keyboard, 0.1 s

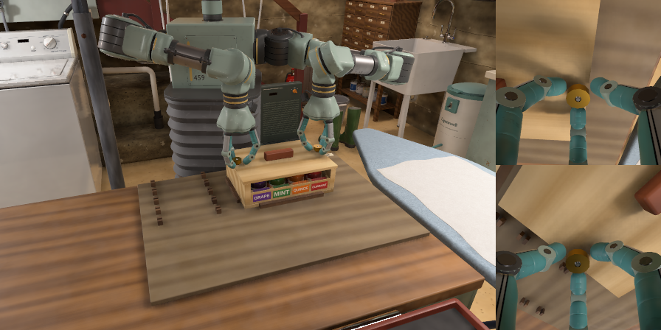R -33 438 847, 0 100 0, 53 0 -85, 30, tips 0 -23 146, 20 11 146, -20 12 146. L 192 437 921, 0 100 0, 61 0 79, 30, tips 0 23 147, 20 -11 147, -20 -12 147. Base. Camera 549, 0 47 88, 100 1 0

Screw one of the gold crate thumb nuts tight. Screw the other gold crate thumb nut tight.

R> f1 e2 x7 L> e1 x11 thumb 0 -1 0
